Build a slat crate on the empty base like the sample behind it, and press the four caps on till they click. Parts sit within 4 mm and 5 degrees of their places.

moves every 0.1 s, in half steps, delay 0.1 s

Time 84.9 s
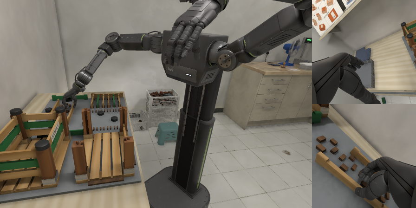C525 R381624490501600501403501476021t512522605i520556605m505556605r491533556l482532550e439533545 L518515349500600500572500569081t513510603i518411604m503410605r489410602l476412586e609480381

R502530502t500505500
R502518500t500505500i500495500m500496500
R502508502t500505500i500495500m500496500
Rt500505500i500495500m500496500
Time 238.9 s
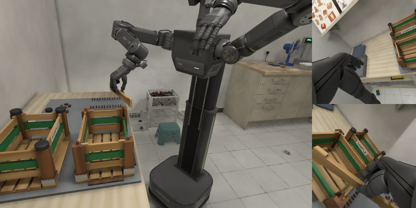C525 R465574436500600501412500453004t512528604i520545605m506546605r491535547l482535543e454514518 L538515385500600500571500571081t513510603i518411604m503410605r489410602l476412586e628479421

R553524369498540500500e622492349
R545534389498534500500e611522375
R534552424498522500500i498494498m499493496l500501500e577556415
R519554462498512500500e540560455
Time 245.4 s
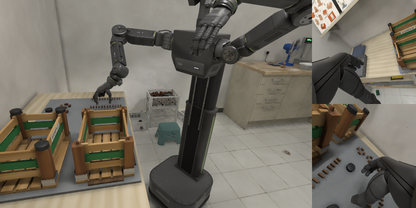C525 R433607480500600500403500476055t512505605i520573606m506573605r491534555l482533550e447524550 L538515385500600500571500571081t513510603i518411604m503410605r489410602l476412586e628479421

R444566595
R461570571e511538545
R478560541e508538519
R490536520
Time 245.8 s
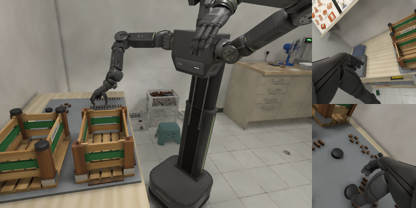C525 R424619496500600500403500476055t512505605i520573606m506573605r491534555l482533550e449532565 L538515386500600500571500571081t513510603i518411604m503410605r489410602l476412586e628479420

R497514507
hold
hold
hold
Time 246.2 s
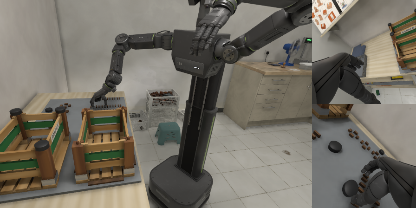C525 R422624498500600500403500476055t512505605i520573606m506573605r491534555l482533550e449536566 L537515385500600500571500571081t513510603i518411604m503410605r489410602l476412586e628479420

hold
hold
R504500499
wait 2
R502498500
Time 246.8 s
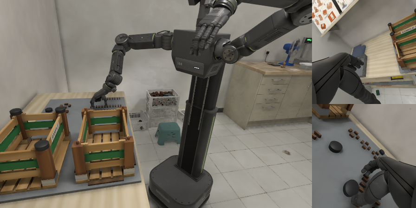C525 R422624498500600500403500476055t512505605i520573606m506573605r491534555l482533550e449536566 L538515385500600500571500571081t513510603i518411604m503410605r489410602l476412586e628479420

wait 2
R504510499502500500500
R506522499
R506534501
R502540502t500502500i500499500m500497500
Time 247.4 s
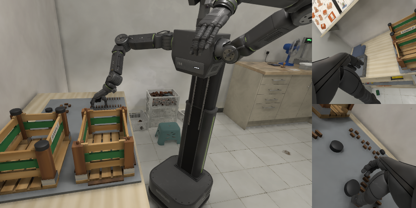C525 R423625498500600501403500476055t512505605i520573606m506573605r491534555l482533550e449536564 L538515385500600500571500571081t513510603i518411604m503410605r489410602l476412586e628479420

R502536502t500508500i500494500m500492500
R500530502t500511500i500490500m500488500
R502518502t500510500i500490500m500493500
Rt500503500i500496500m500495500
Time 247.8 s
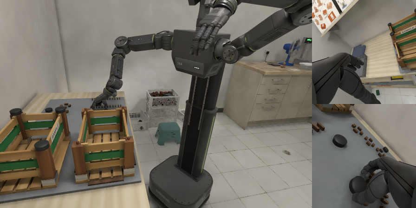C525 R423632498500600501403501476043t512511605i520568606m506566605r491534555l482533550e449540562 L538515385500600500571500571081t513510603i518411604m503410605r489410602l476412586e628479420

Ri500499500m500499500
Rt501506499i500497499m500496499r500500499l500500499
Rt501513497i499494498m500494498r500500497l500500498
Rt501514497i499493498m500493498l501500498
R502484500t501515497i499491499m499491498l501500498
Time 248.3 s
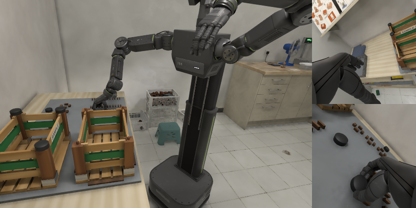C525 R423633498500600501403500476035t513515605i520563605m506563605r491534554l482533550e449540562 L538515385500600500571500571081t513510603i518411604m503410605r489410602l476412586e628479420

R502460500r500500498l501500498
R501430485500502500500r500500498
R503410463500508500500m500492498r500500498l500500498e492460491
R505404434500516500500
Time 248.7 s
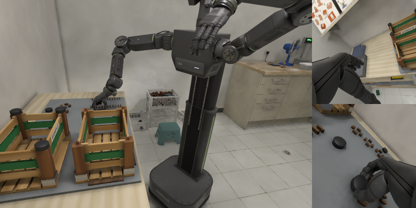C525 R423627497500600501403500476034t513515604i520562606m505562605r491534551l483533547e449538563 L537515385500600500571500571081t513510603i518411604m503410605r489410602l476412586e628479420

R508410409500520500500i499493498r500500498l500500498
R510418396500524500500
R510424390500526500500e493474395
R510426388500526500500t500515497r500501498l500501499e500462378
